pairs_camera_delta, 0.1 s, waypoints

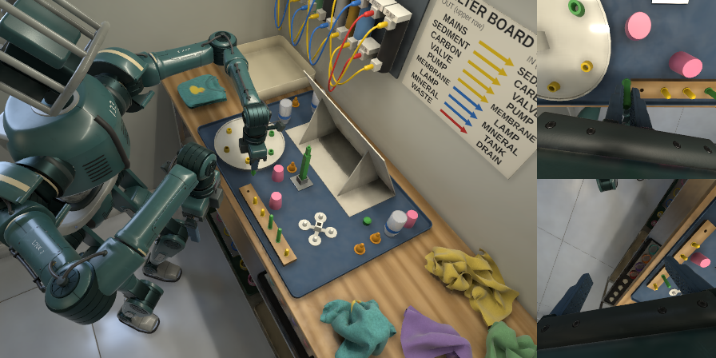R -152 89 900, -6 60 80, 28 -76 59, 110. L -47 -47 1188, -6 60 79, 27 78 -57, 11. Base. Camera 1877, 6 -60 -80

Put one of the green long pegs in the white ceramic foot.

R: position x=+0 y=-1 z=-1 | L: position x=+33 y=-90 z=+65 rotation rx=+1.1 ry=-10.5 rz=-13.9 grip=-11 | base forward=+0 left=+0 turn_left=+0.0
